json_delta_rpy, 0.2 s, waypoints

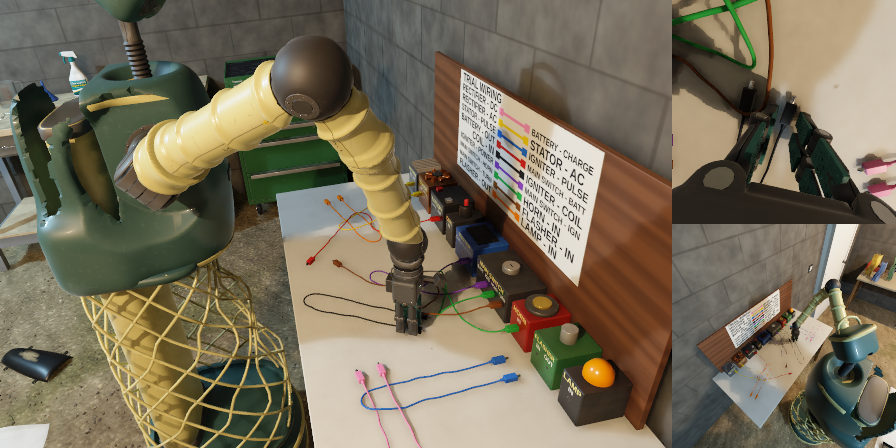R 587 -368 26, 0 1 -100, -49 -87 -1, 26. Base. Camera 355 -1246 850, 8 86 -51, 99 -14 -9

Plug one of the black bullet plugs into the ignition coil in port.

{"arm": {"position": {"x": 0.1, "y": -0.4, "z": -0.6}, "grip": 0.02}}
